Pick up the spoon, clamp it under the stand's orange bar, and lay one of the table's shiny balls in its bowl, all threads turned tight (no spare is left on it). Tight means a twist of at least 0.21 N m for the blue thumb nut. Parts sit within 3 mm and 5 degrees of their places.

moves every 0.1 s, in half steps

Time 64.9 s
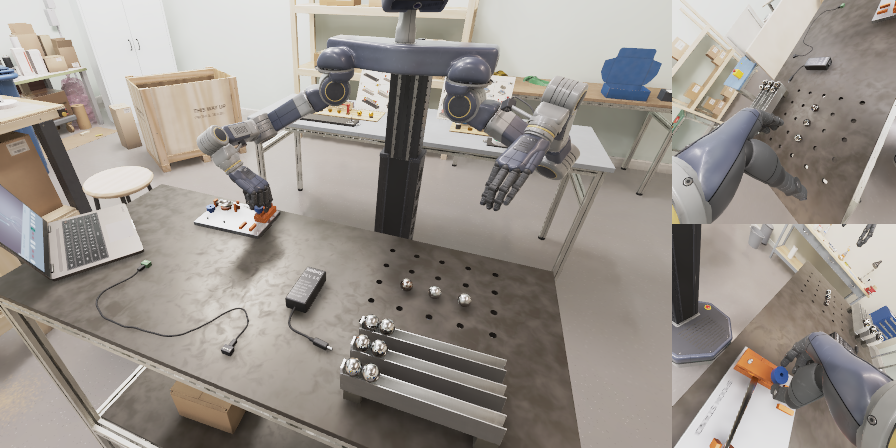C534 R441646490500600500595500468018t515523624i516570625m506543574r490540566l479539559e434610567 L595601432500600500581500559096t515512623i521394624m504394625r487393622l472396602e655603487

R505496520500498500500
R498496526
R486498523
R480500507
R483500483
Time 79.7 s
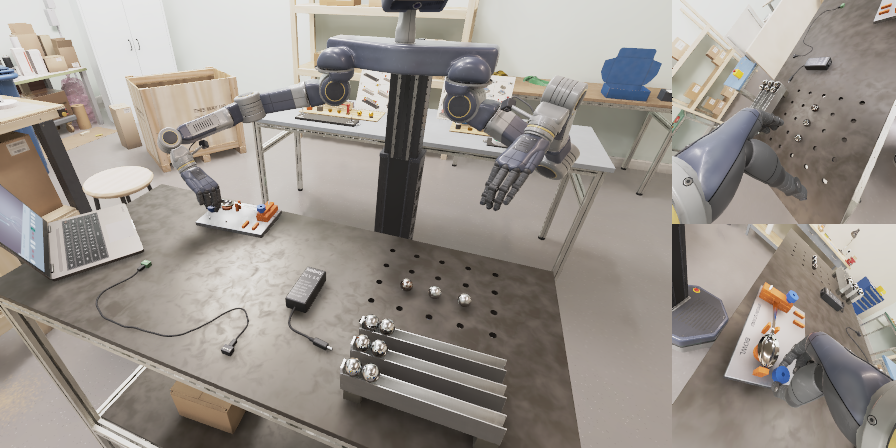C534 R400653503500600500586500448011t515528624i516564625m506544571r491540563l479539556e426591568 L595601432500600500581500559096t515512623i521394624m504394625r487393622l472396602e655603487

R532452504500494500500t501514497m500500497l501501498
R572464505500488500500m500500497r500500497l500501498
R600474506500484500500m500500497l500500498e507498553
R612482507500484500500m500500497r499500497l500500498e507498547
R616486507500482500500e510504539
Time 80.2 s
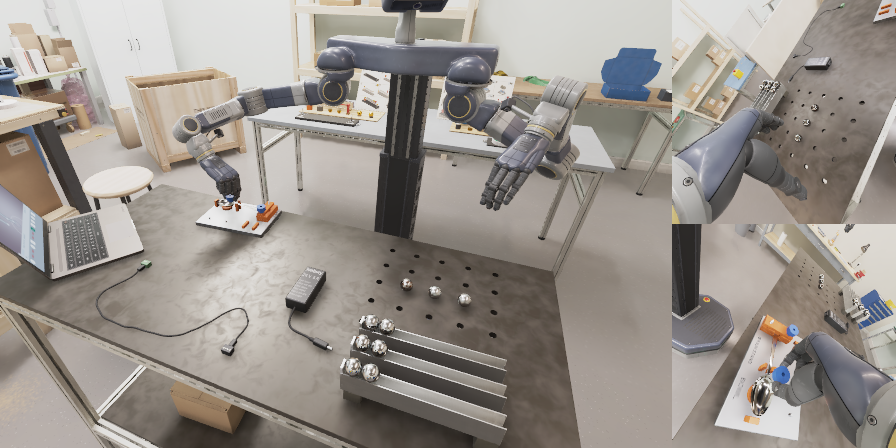C534 R419644504499600500591501458011t515528624i515564625m506544566r491540559l479540553e427589579 L595601432500600500581500559096t515512623i521394624m504394625r487393622l472396602e655603487

R614486505498482498500m500500497r500501498l500501498e508506529
R604488505498484498500
R588490506500486498500
R562498506500490498500m500501499r499501499l500501499
R536510504
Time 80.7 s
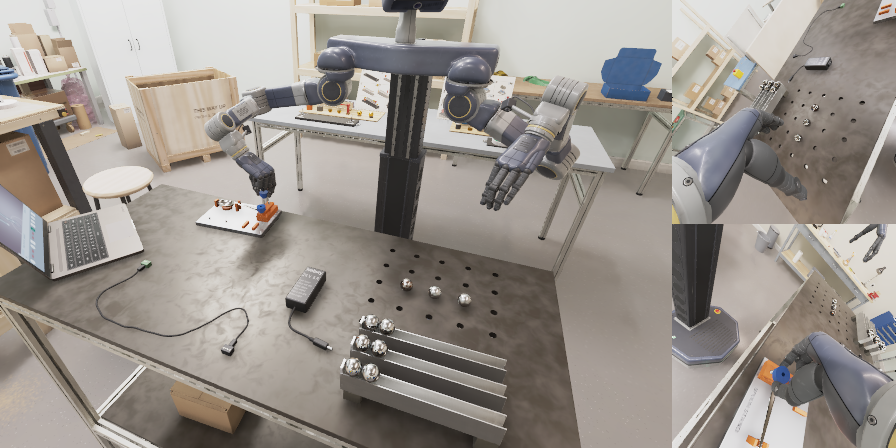C534 R444641505499600500596501471011t515528624i515564625m506544563r490541557l479541551e429591584 L595601432500600500581500559096t515512623i521394624m504394625r487393622l472396602e655603487

R516512501
R506506500t500513496r500502499
R502502502
hold
hold
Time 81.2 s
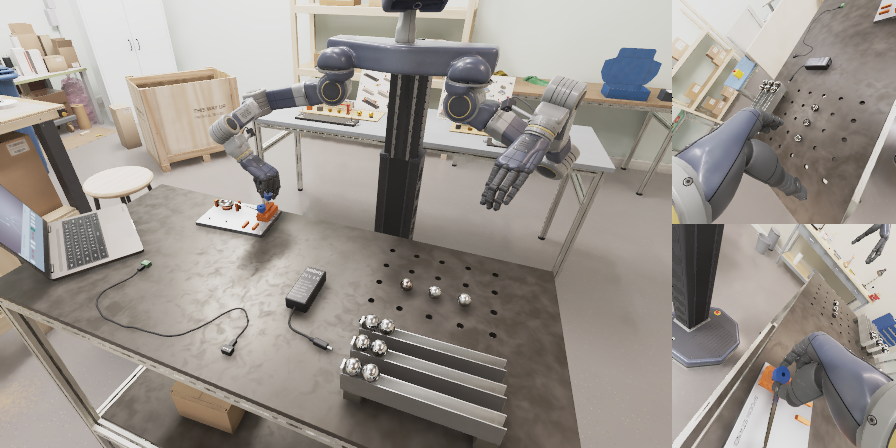C534 R446643505500600500596500471011t515528624i515564625m506545562r490543556l478542551e429592585 L595601432500600500581500559096t515512623i521394624m504394625r487393622l472396602e655603487

R502504500500498500500
R502508500e497496490
R500508500
R500504500
R500504502
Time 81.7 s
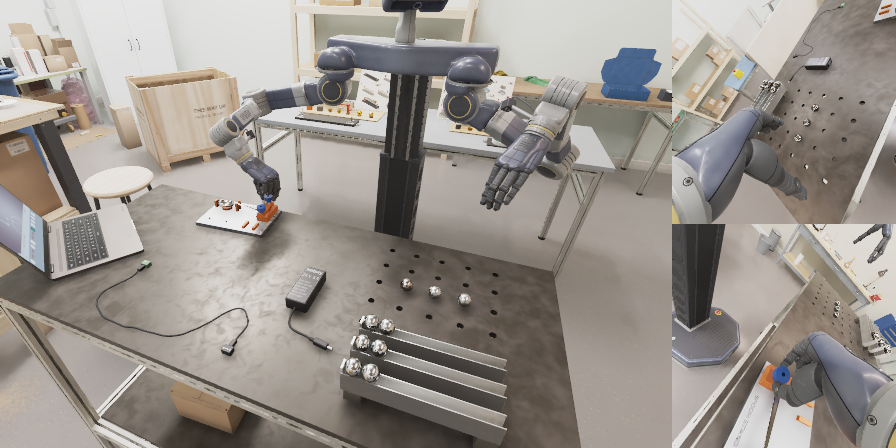C534 R446645505500600500596500472011t515528624i515564625m506545562r490543556l478542551e429592584 L595601432500600500580500559096t515512623i521394624m504394625r487393622l472396602e655603487

R500506502
R502508502
R502506502
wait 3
Rt501507498i501494498
Rt500501500i500500501
Rt500499500i500502500
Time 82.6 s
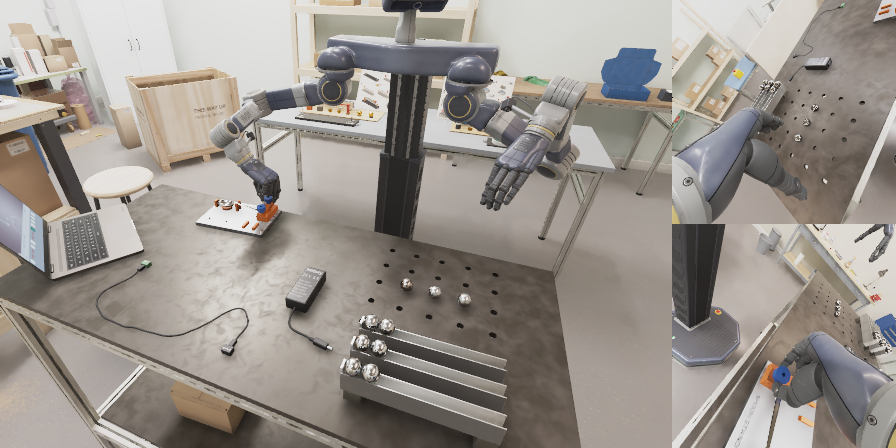C534 R446646505500600500596500472013t515527624i515565625m506545562r490543556l478542551e429593584 L595601432500600500581500559096t515512623i521394624m504394625r487393622l472396602e655603487

Rt500497500i500503500
Rt500497500i500503499
hold
Ri500502500m500499503r500499502l500499501
Ri500502500m500499507r500497503l501497503
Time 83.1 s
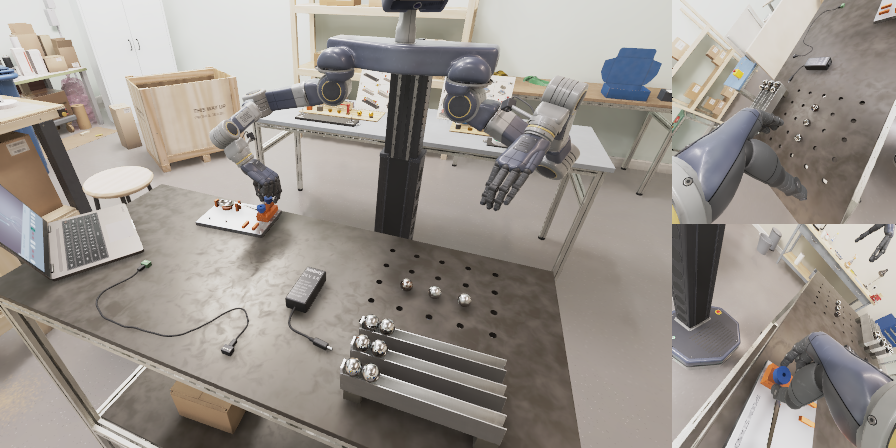C534 R446647505500600500596500472017t514524624i515568625m506544564r490542557l478541551e429593584 L595601432500600500580500559096t515512623i521394624m504394625r487393622l472396602e655603487

R501496508m500499509r500499505l500499504
R505492520r500499503l500499503
R498492526502500500500i500501500m500500505r500500502l500499506
R484496525m500500502r500501504
R480498507m500500502r500500504
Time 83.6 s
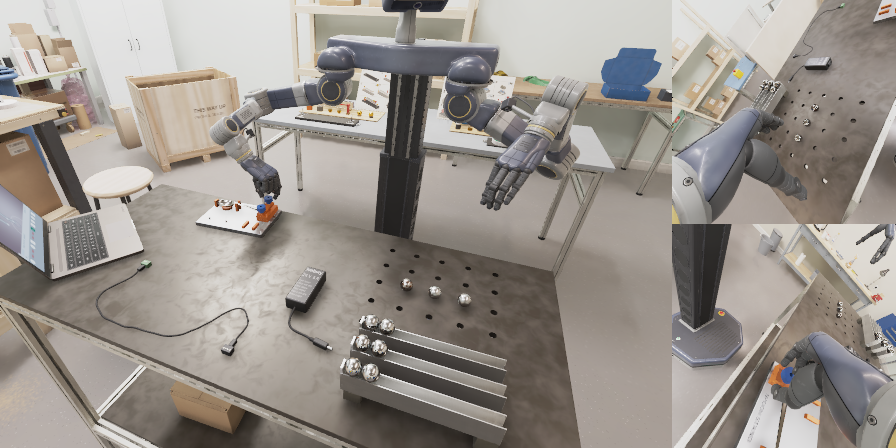C534 R444645509500600500596500472018t514524624i515571625m506543573r490541563l478539559e430593587 L595601432500600500581500559096t515512623i521394624m504394625r487393622l472396602e655603487

R485500481
R482500467e488494465
R470500464i499498500r500499501e488492465
R486502469i499493500e492496471
R532502476i500489499r500499501e497502484
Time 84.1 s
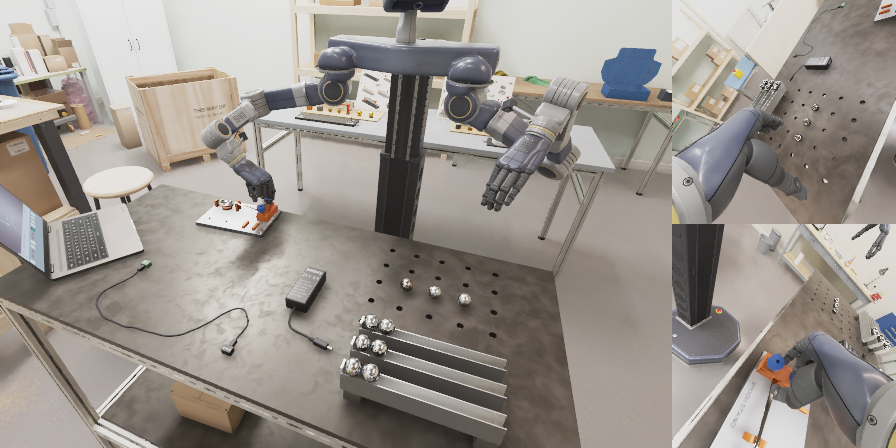C534 R441646502500600501596500472020t514524624i515575626m506543574r490540565l478539559e428592580 L596602432500600500580500559096t515512623i521394624m504394625r487393622l472396602e655603486

R554500495i500492499r500500501e502504502
R539498521i500498500e507506522
R526498536498502500500i500501500e510506533
R532498536t504502500e510504535
R514498533t507507500
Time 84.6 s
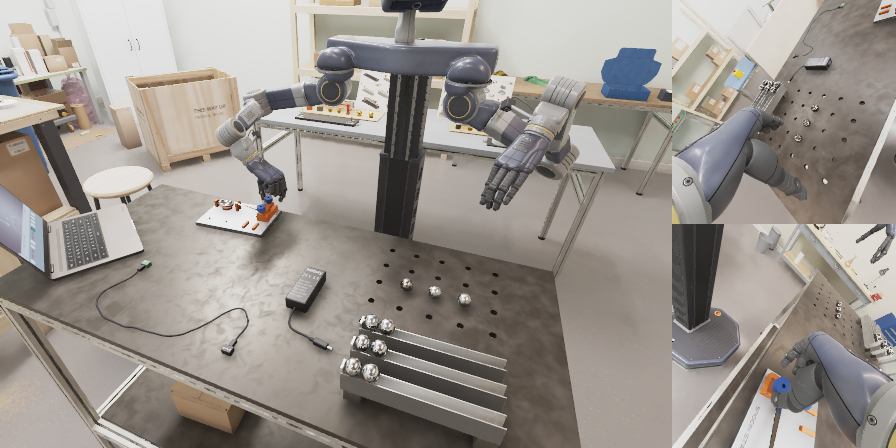C534 R450646505499600500596501471028t510514625i515569625m506543574r490540566l478539559e430593586 L595601432500600500581500559096t515512623i521394624m504394625r487393622l472396602e655603487

R470498528t508512499
R449500511t504510499
R463500484t500502500
R476500468t498499500e486492461
R468500466e486488461
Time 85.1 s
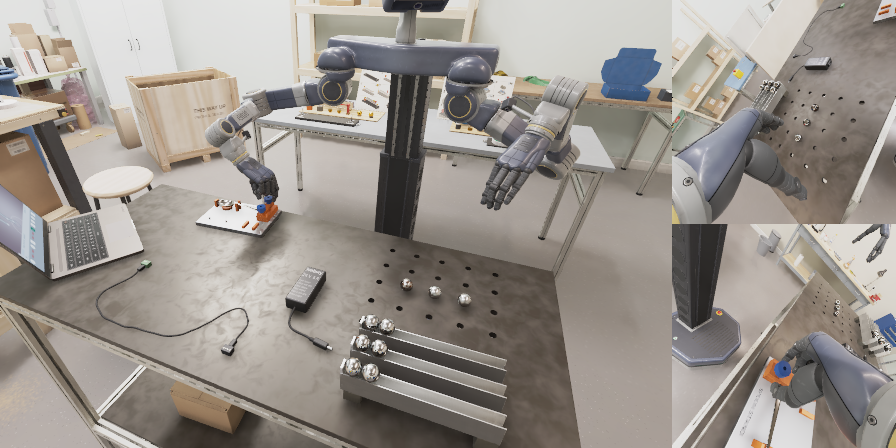C534 R443645506501600500596499472019t516525624i515576626m506543574r490540566l478539559e429592584 L596601433500600500580500559096t515512623i521394624m504394625r487393622l472396602e655603486

R486500471t499498500
R532500476i500490499
R555500494i500493500
R539500521i500499500
R526498536e508498533
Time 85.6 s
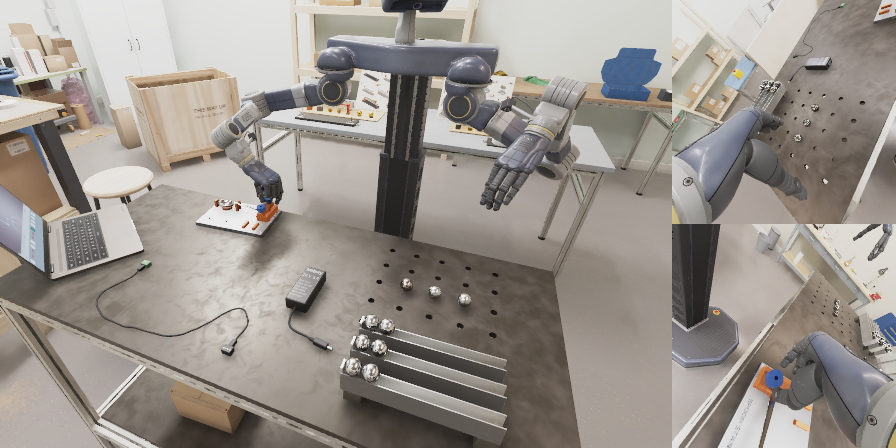C534 R448646503499600500596501471022t511519624i515569625m506543574r490540566l478539559e429593582 L595601432500600500580500559096t515512623i521394624m504394625r487393622l472396602e655603487

R532498538
R514498535t506507500
R470500528t506512499
R447500511t503509499
R463500484t500502500e490490475
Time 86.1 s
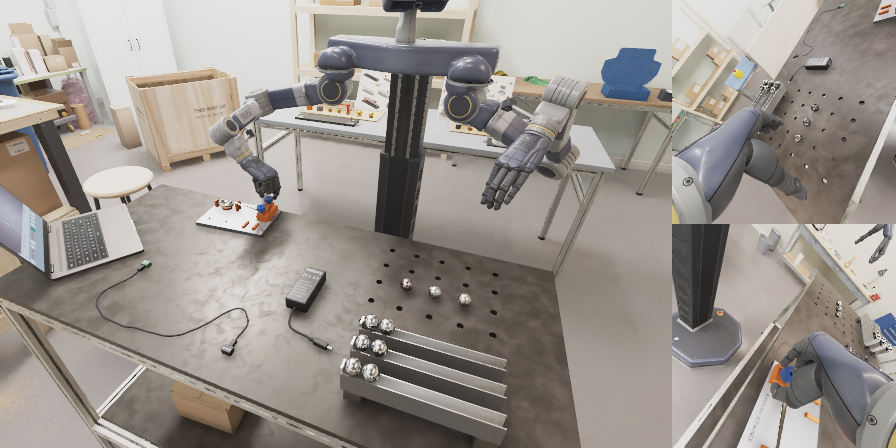C534 R444646508500600500596500472016t516526624i515571625m506543574r490540566l478539559e431593588 L596601433500600500580500559096t515512623i521394624m504394625r487393622l472396602e655603487

R476500468t499499500
R468500464
R486500469t499498500
R532500476i500490499
R554500495i500493499e500502500
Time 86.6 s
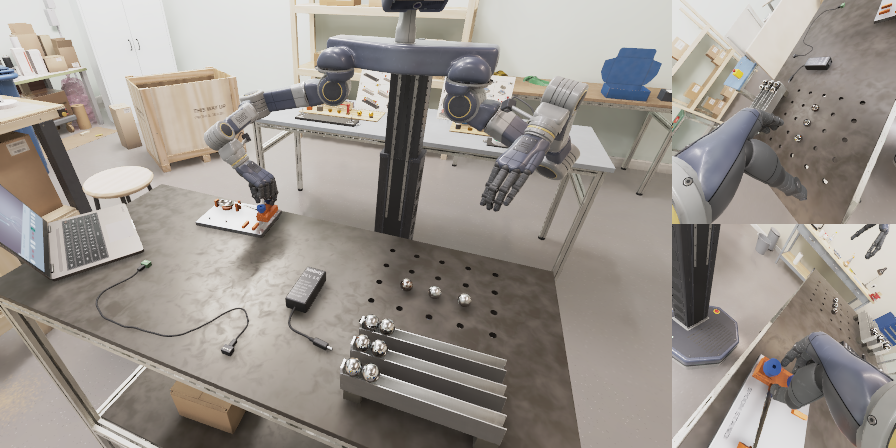C534 R445646500500600500596500472018t515523624i515570625m506543574r490540566l478539559e428593580 L595601432500600500581500559096t515512623i521394624m504394625r487393622l472396602e655603487

R541498521i500498500
R526498536i500501500
R532498538
R514498535t506507500
R470500528t507512500e503492514
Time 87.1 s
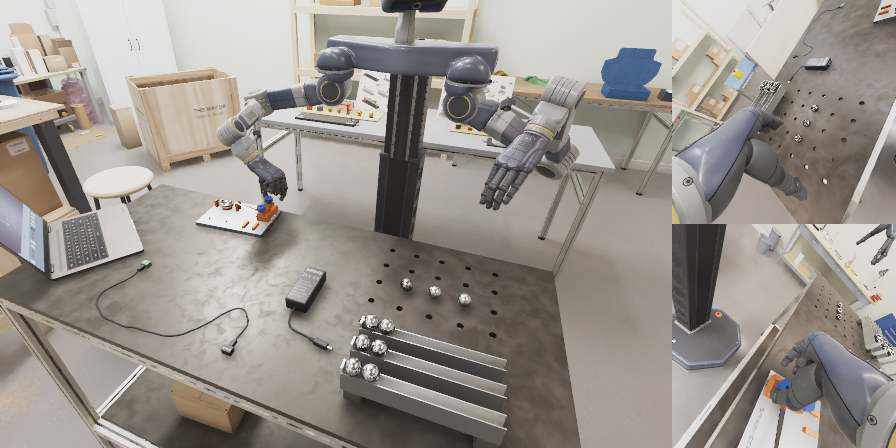C534 R450646508500600500596500472021t515521624i515570625m506543574r490540566l478539559e430593587 L595601433500600500581500559096t515512623i521394624m504394625r487393622l472396602e655603487

R447500511t504509499
R463500484t500502500
R476500468t498499500
R470500464
R488500469i500492500
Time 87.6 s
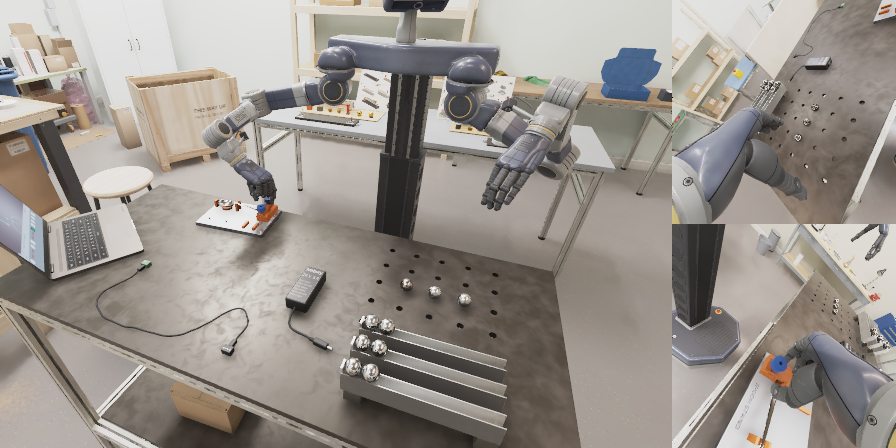C534 R441646502500600500596500472021t515524624i514577626m506543574r490540566l478539559e429592582 L596601432500600500580500559096t515512623i521394624m504394625r487393622l472396602e655603487

R532502476i501490499e495498482
R554500495
R539498523i500499500m500500501
R526498536i499501500
R532498536t504502500
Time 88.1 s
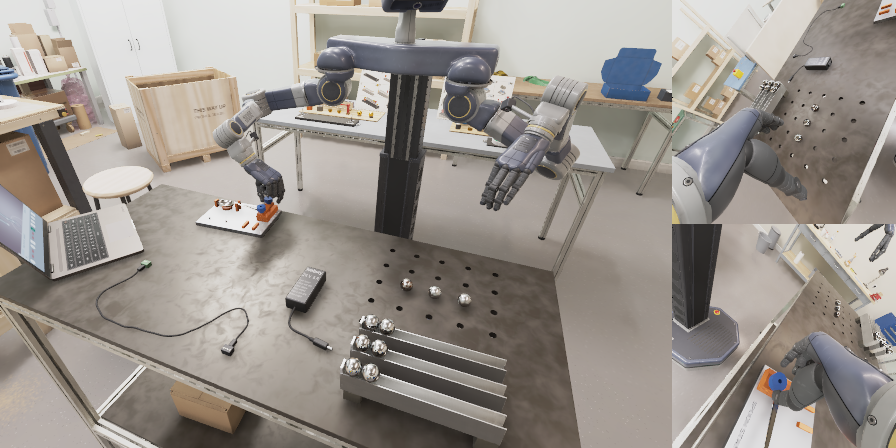C534 R449646504499600500596501471026t509515625i515570625m506543574r490540566l478539559e429593584 L595601432500600500580500559096t515512623i521394624m504394625r487393622l472396602e655603487

R514498533t507507500i500501500
R470500530t507512499e503494514
R449500511t504510499e496490498
R463500484t500502500e490492473
R476500468t499499500
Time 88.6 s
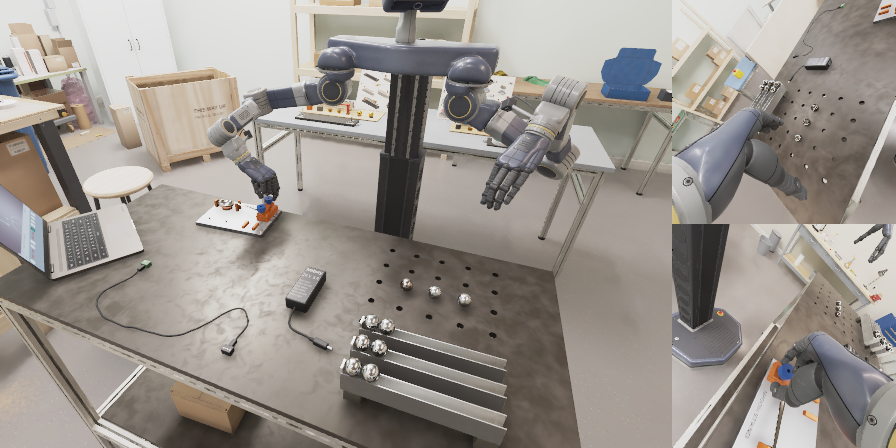C534 R443646507501600500596500472018t517526624i516575626m506543575r490540566l478539559e430592586 L595601433500600500580500559096t515512623i521394624m504394625r487393622l472396602e655603487

R468500466t498497500
R488500471i499492499
R532500476i500489499
R555500494i500492499e500502498
R539498521i500499500
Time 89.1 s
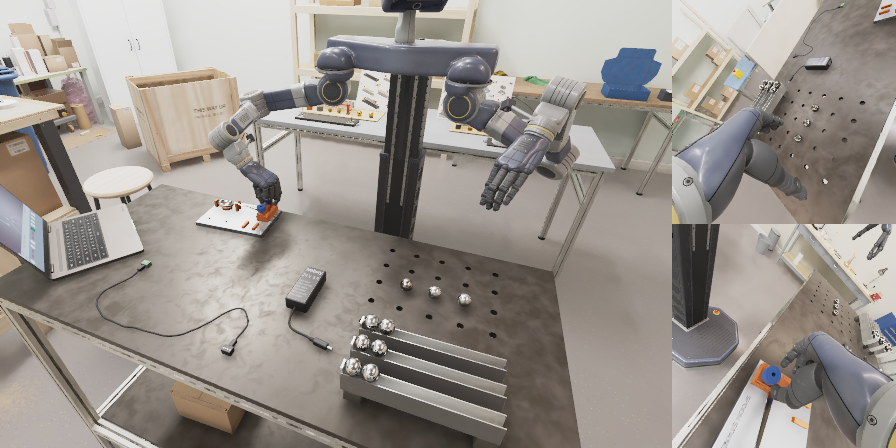C534 R448646501500600500596500472018t514522624i515568625m506543574r490540566l478539559e428592580 L595601432500600500581500559096t515512623i521394624m504394625r487393622l472396602e655603487

R526498536i500501500
R532500538
R514498535t506507500i500501500
R470498528t507512499i500501500
R449500511t504509499e496490496
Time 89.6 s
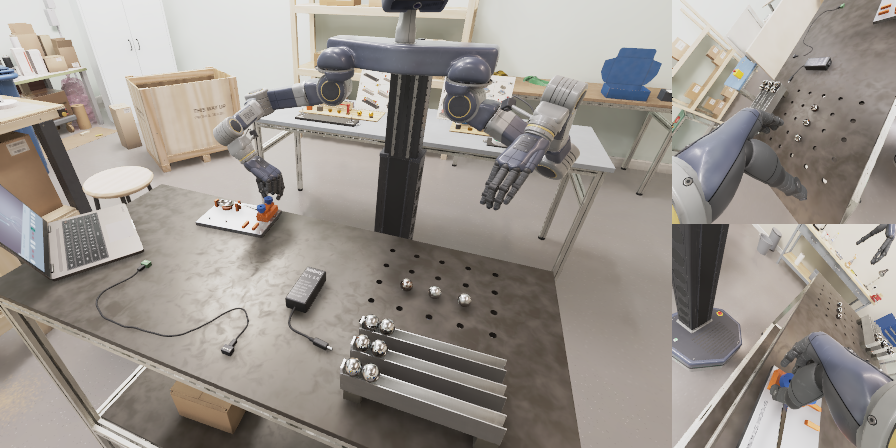C534 R446646509500600500596500471018t516524624i515570625m506543575r490540566l478539559e431593588 L595601433500600500580500559096t515512623i521394624m504394625r487393622l472396602e655603487

R463500484t501502500
R476500468t499499500
R468500464
R483500481i499492499
R524500506t499499500i500489499
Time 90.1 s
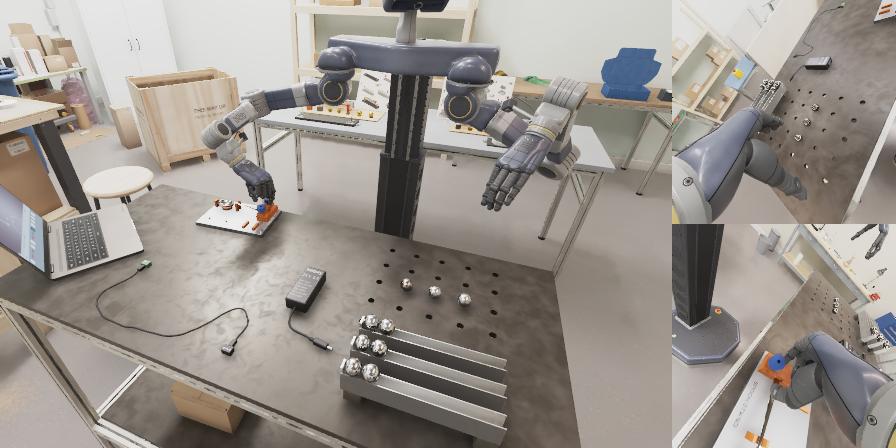C534 R441646502500600500596500472021t516524624i515576626m506543575r490540566l478539559e428592581 L596602432500600500580500559096t515512623i521394624m504394625r487393622l472396602e655603487

R541500517i500490499e505500518
R527500514
Ri500499500
Ri500502500
Ri500503500
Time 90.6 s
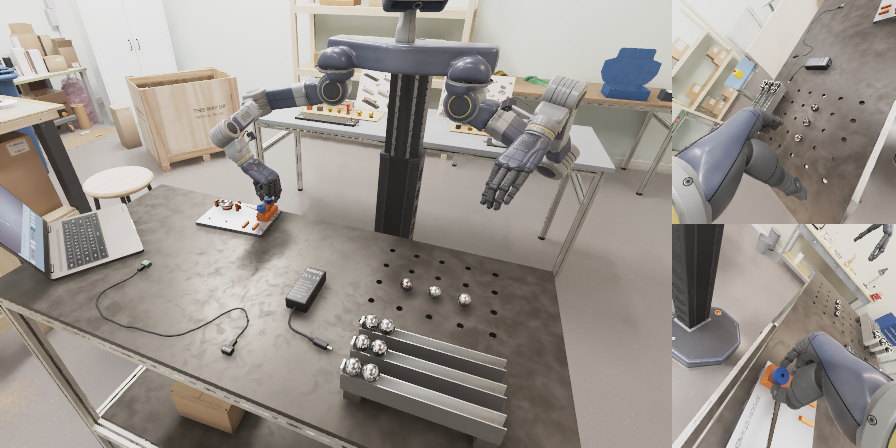C534 R446646504500600500596500472017t515523624i515569625m506543575r490540566l478539559e429592584 L595601432500600500580500559096t515512623i521394624m504394625r487393622l472396602e655603487

hold
hold
R503496516
R502496526
R492498526
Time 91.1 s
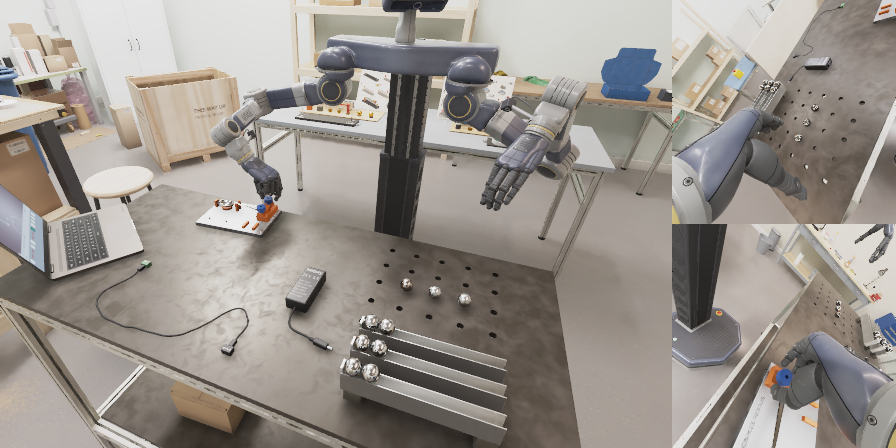C534 R446646508500600500596500472018t515523624i515570625m506543575r490540566l478539559e430592586 L595601432500600500581500559096t515512623i521394624m504394625r487393622l472396602e655603487

R481500515
R480500493
R486500473
R476500464
R470500466e488490463
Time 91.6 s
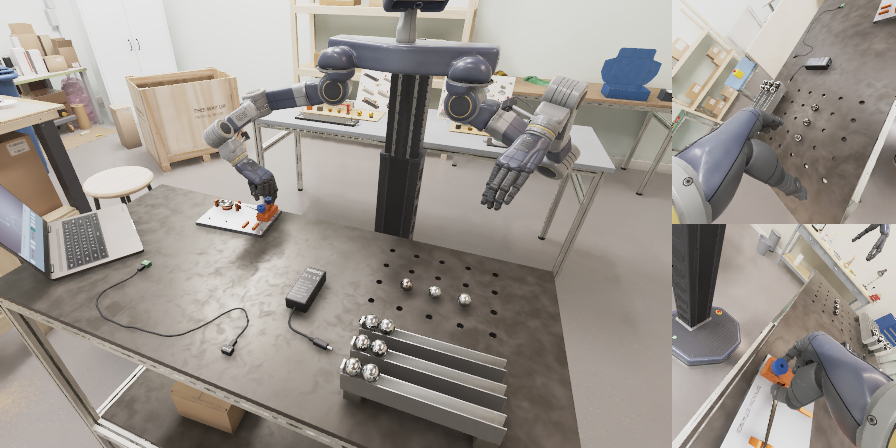C534 R441646503500600500596500472022t515523624i515577626m506543575r490540566l478539559e429593582 L596601432500600500580500559096t515512623i521394624m504394625r487393622l472396602e655603487

R508500472i500491500e492492473
R549500483i501491500e499504490
R552498507i500497500e503506510
R530496530i500501500e508504531
R526498538e510504533
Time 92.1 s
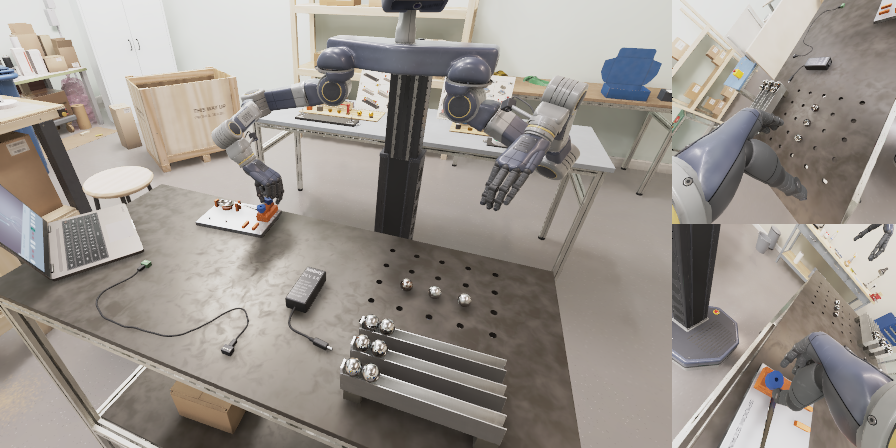C534 R449646503499600500596501471023t510518624i515569625m506543575r490540566l478539559e429592582 L595601432500600500580500559096t515512623i521394624m504394625r487393622l472396602e655603487

R528500536t505504500e510504531
R492500532t508510500e507500522
R454500523t507513500e501496508
R454498497t503506500e495496488
R474500474t499500500e488494465
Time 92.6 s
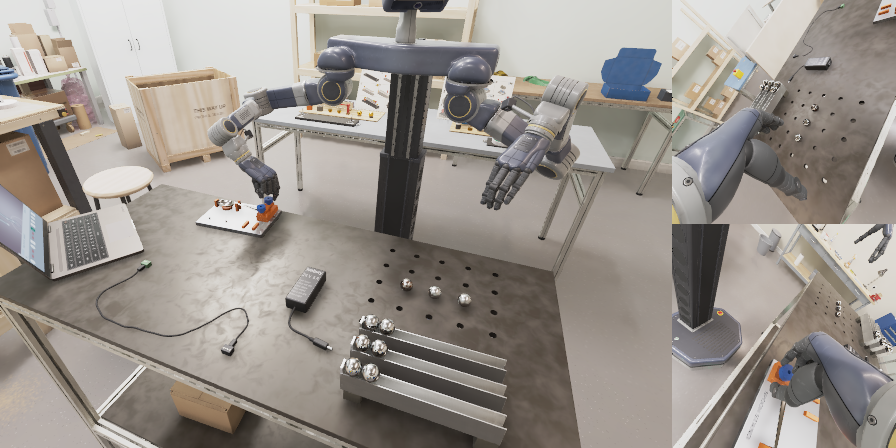C534 R444646507500600500596500472018t517526624i516573626m506543575r490540566l478539559e430592586 L596601433500600500580500559096t515512623i521394624m504394625r487393622l472396602e655603487

R474500464
R470500466t498498500i499494499
R508502472i500491499
R551500483i500491499
R552498507i500498500e503504510
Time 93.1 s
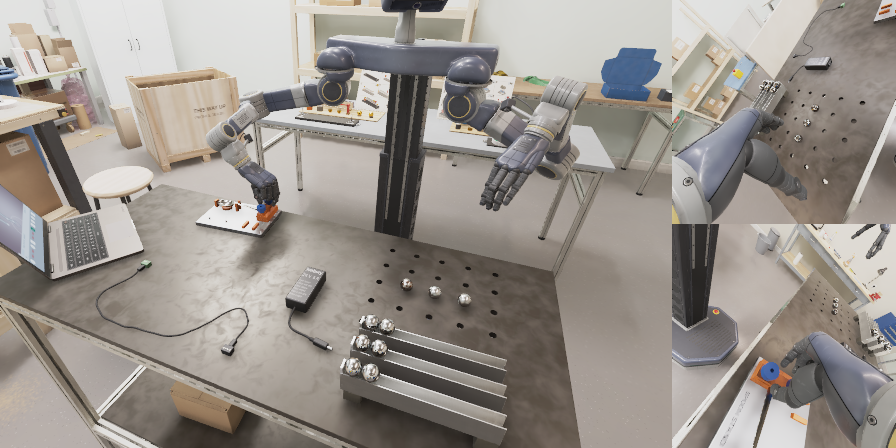C534 R447646500500600500596500472017t515524624i515569625m506543574r490540566l478539559e428593579 L595601432500600500581500559096t515512623i521394624m504394625r487393622l472396602e655603487

R530498532i500501500e506498528
R526498538e508500533
R528500536e510504531
R492500532t508509499e507500522
R454498523t507513499e501496508
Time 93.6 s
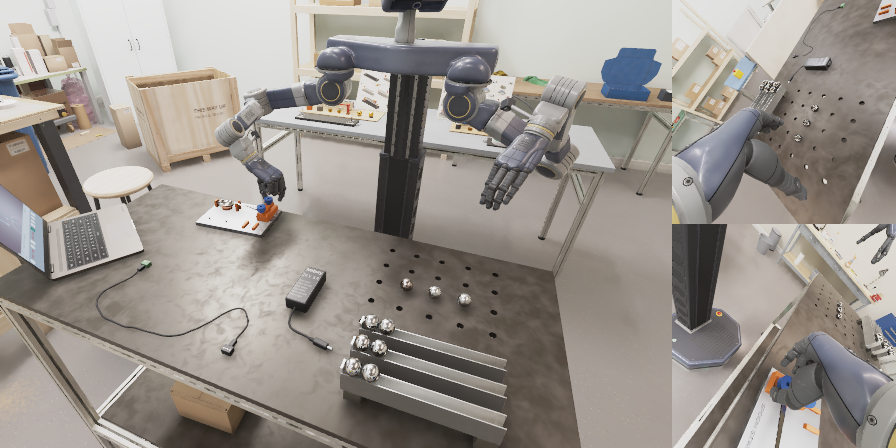C534 R447646508500600500596500472020t515522624i515570625m506543575r490540566l478539559e430592587 L595601433500600500581500559096t515512623i521394624m504394625r487393622l472396602e655603487

R454498499t503506499e495496486
R474500474t499501500e490496469
R474502464t498498501
R470502466t498498500i499494499
R508502472t499499500i500491499
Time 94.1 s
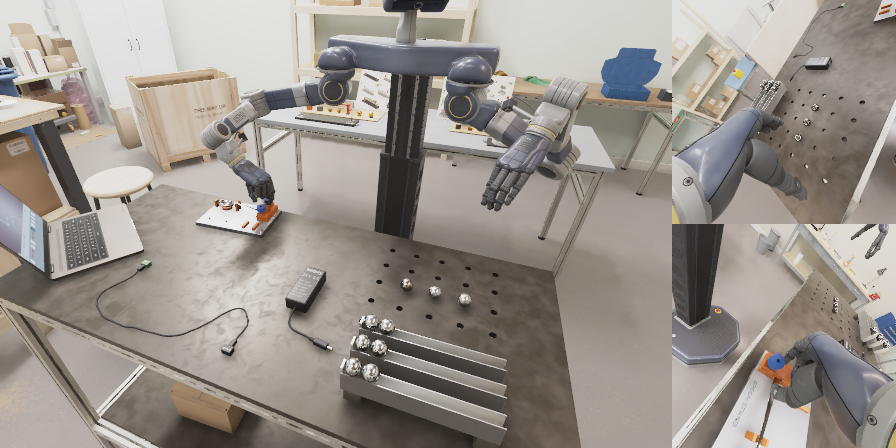C534 R441646502500600500596500472021t515524625i515576626m506543575r490540566l478539559e428592580 L596601432500600500580500559096t515512623i521394624m504394625r487393622l472396602e655603487

R551500483i501491499e499502490
R552498507i500498500
R530496530i500501500
R526498538
R528500534t506503500
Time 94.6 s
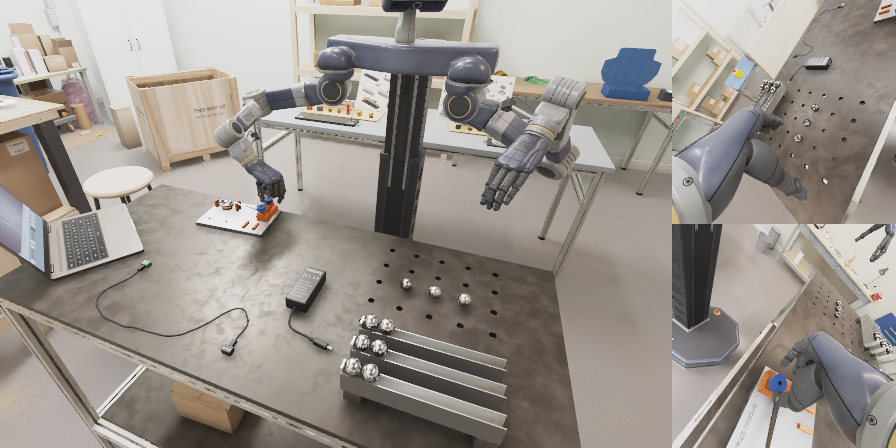C534 R449646504499600500596501471026t508516624i515570625m506543575r490540566l478539559e429593584 L595601432500600500580500559096t515512623i521394624m504394625r487393622l472396602e655603487

R501500514t509509500
R472500494502494498500t511514500e491494477
R475498490500468498500t509513499e483486451
R490498493500442500500t504507499e482486435
R498500498500428502500t499500500e485486427
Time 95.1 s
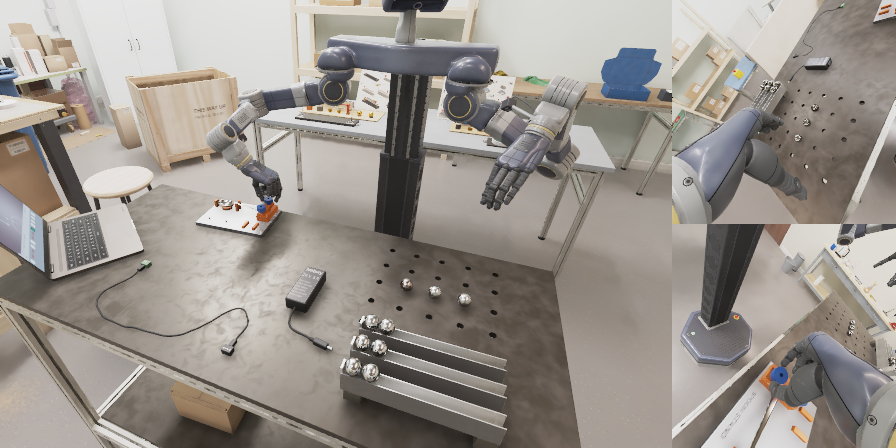C534 R446646504500600500600500501015t520526624i515570625m506543575r490540566l478539559e427591577 L595601432500600500580500559096t515512623i521394624m504394625r487393622l472396602e655603487

R500500500500426500500t496498500
R502500502500426500500e492484431
R504500502500430502500t497498500e492468433
R502498502500456502500
hold
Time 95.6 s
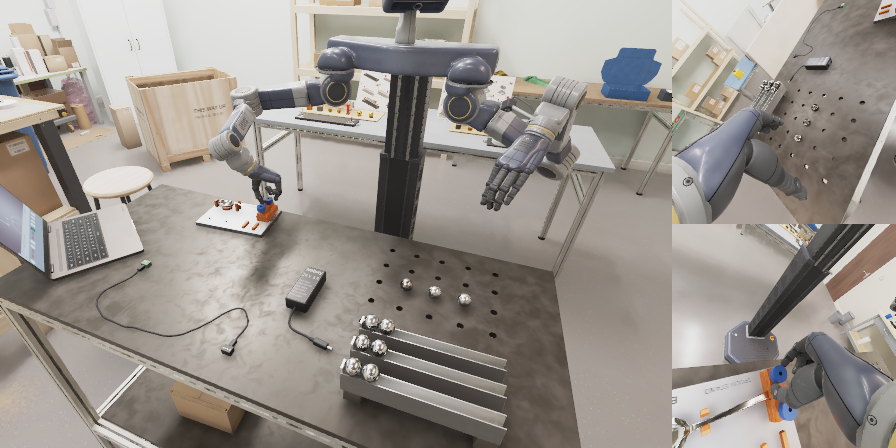C534 R446646504500600500585500553018t515524624i515570625m506543575r490540566l478539559e425585561 L595601432500600500580500559096t515512623i521394624m504394625r487393622l472396602e655603487

hold
hold
Rt500505500i500496500
hold
R502500502i500496500
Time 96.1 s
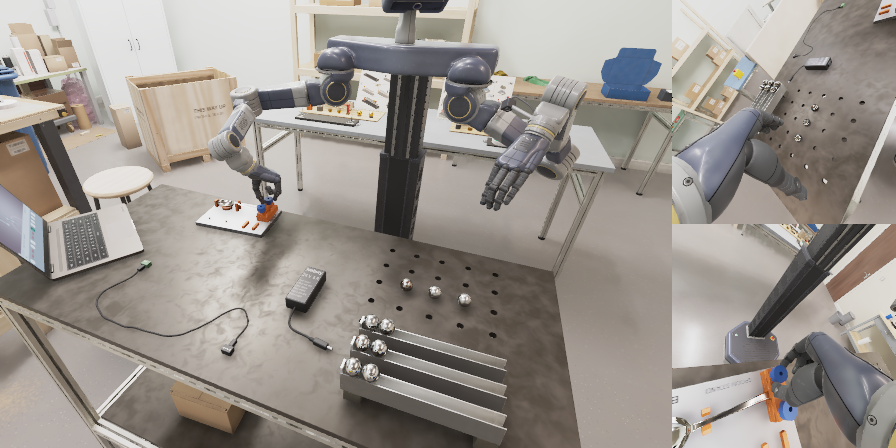C534 R446646504500600500585500553014t515527624i515568625m506543575r490540566l478539559e425585561 L595601432500600500581500559096t515512623i521394624m504394625r487393622l472396602e655603486

Rt500504500i500496500
Rt500499500i500496500
Ri500498500
Rt501512497i501489497m500500498r500500499l501501499
Rt503526492i504478492m500500497r500500497l501501498
Rt504535486i505470486m500500497l501501497
Rm500500497r500500497
R500498504500514500500i504469486m500500497r500500497l500500498
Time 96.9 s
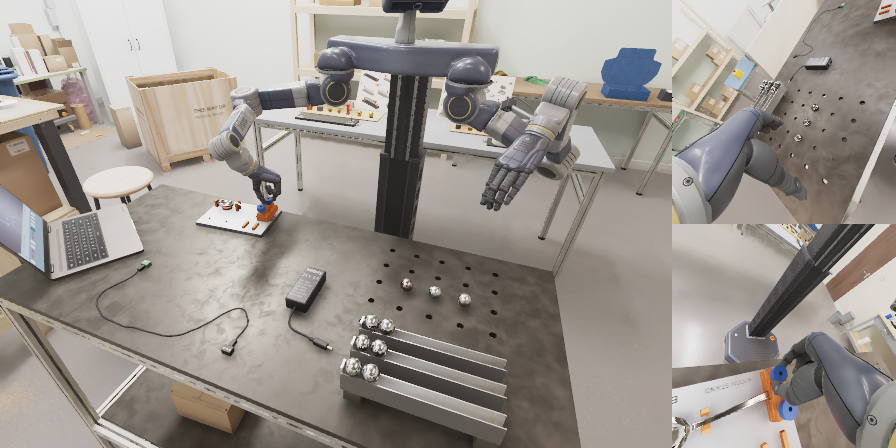C534 R446646504500600500585500553009t515530624i517564625m506543571r490540563l479540557e425586561 L595601432500600500580500559096t515512623i521394624m504394625r487393622l472396602e655603486

R499496508500538500500m500500497r500500497l500500498e500502530
R499496508500556500500m500500497r500500497l500500498e503508550
R500496506500562500500t507533486m500500497r500500497l500501498e505510554
R500496504500564498500
R500496502500564498500t513533486i505470486m500500497r500501497l500501498
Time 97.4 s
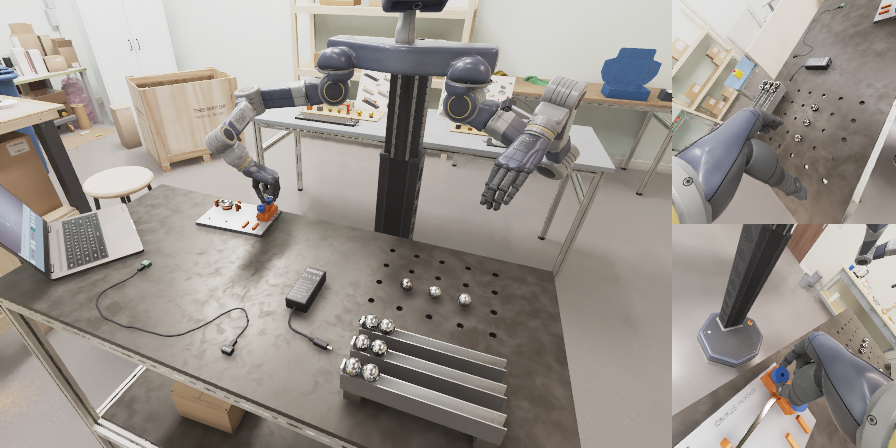C534 R446646505500600501600500507008t507530624i516563625m506543567r490540559l479541554e426588574 L595601432500600500580500559096t515512623i521394624m504394625r487393622l472396602e655603487

R500496502498564500500e514510563
R500496502498564502500t516533486m500501497l500501498
R500496502500564500500e518504561
R498496502500564500500t518533486r499501499
R498496502498550500500
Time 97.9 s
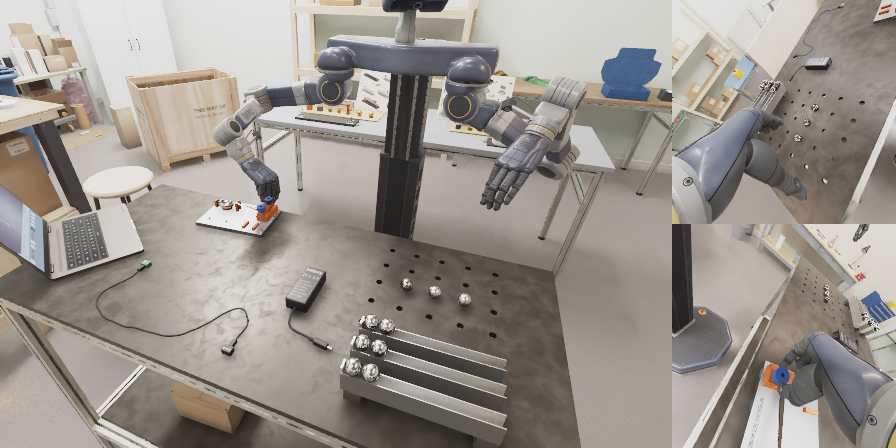C534 R446646505500600501587500450008t506530623i516563625m506544563r490541557l478542551e431591590 L595601432500600500580500559096t515512623i521394624m504394625r487393622l472396602e655603487

R498494502498526500500
Rt520533486i505471487m500501499r500502499
hold
hold
R504496506500526502500e509492523
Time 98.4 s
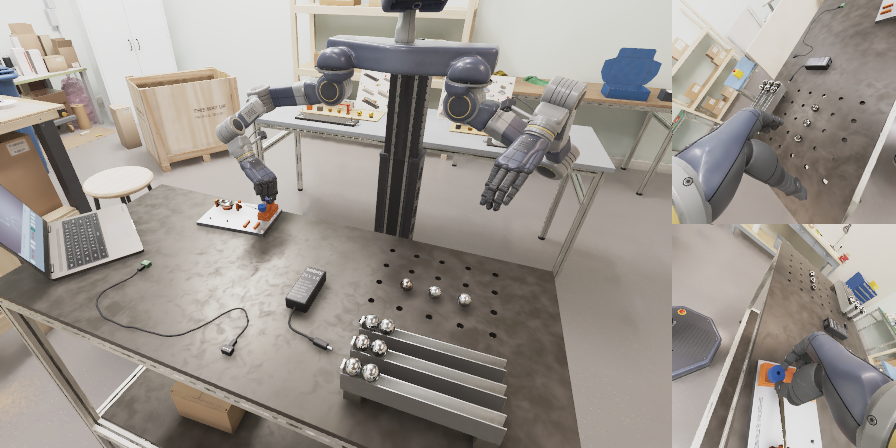C534 R445646504501600500580500441007t512531624i515562624m507545562r490543556l478542551e432591593 L595601432500600500581500559096t515512623i521394624m504394625r487393622l472396602e655603487

R504496506500552502500
R504496506500560500500i505474488
R510496505500560498500t509530486i505477490e519486543
R512496503500560500500t499522489i503485492e516478537
R512496501500560500500e512476529
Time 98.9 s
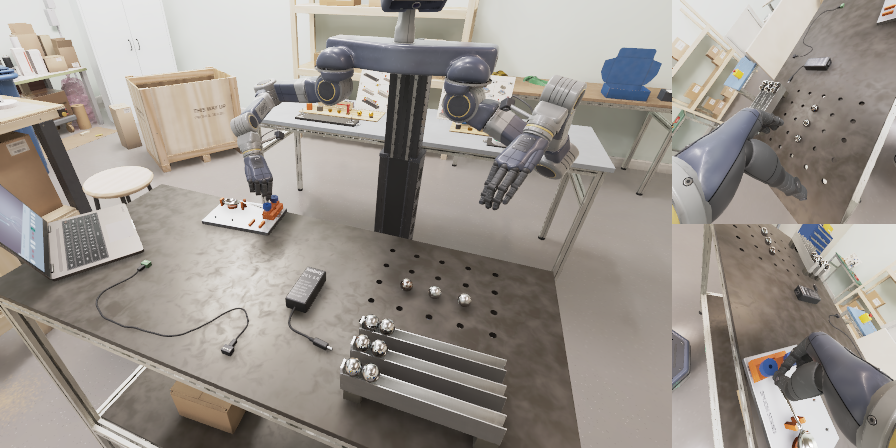C534 R444646505500600500539500408000t520542621i518547620m507545562r490543556l478542551e438588605 L595601433500600499581500559096t515512623i521394624m504394625r487393622l472396602e655603487

R510496501500560498500t495495503i498511505m500498512r500497511l501497508e509476519
R510496499500554498500t496499503i498509505
R508498499498534500500t498500502r500498509
Rt501503501i499507502
Rt503511496i502491497m500501500r500500499
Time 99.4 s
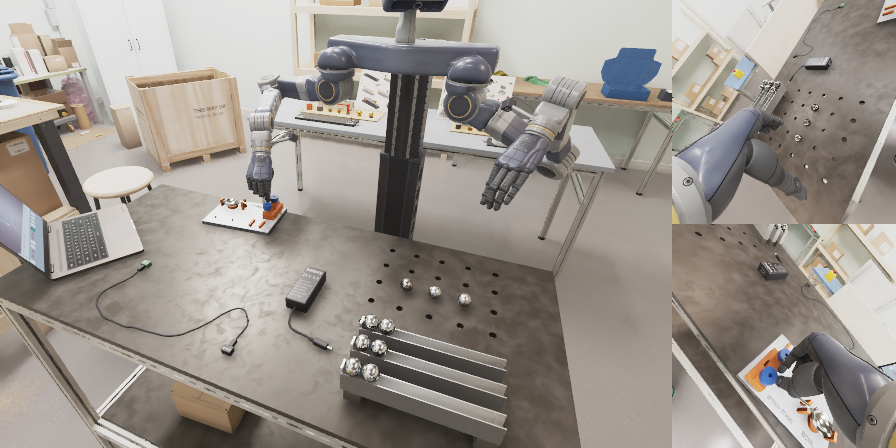C534 R446646505501600499501499400000t513539625i516557625m507543574r490540566l479539559e440585608 L595601432500600500580500559096t515512623i521394624m504394625r487393622l472396602e655603487

Rt505523490i504478491m500500497r500500497l500501498
Rt506533483i506468483l501500497
Rt506530484i505473484m500500497r500500497l501500497
R502498502500500500500t507527486i505475486m500500498
Rt506512493i502489493m499500500r500501500l500500501
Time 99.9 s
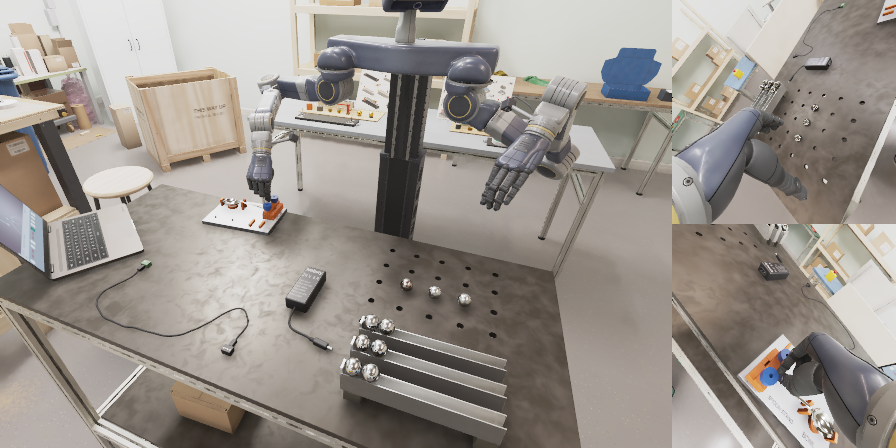C534 R446646504501600499501499400000t511546622i517551624m507544570r490540562l479539556e440585608 L595601432500600500580500559096t515512623i521394624m504394625r487393622l472396602e655603487

Rt504489500i499509500m500500503r500500502
Rt503476502i498521502m500500502
Rt502477502i498520503m500500502r500500502l500500502
Rt502481502m500500502r500500502
Rt502490500i499510501l500500502
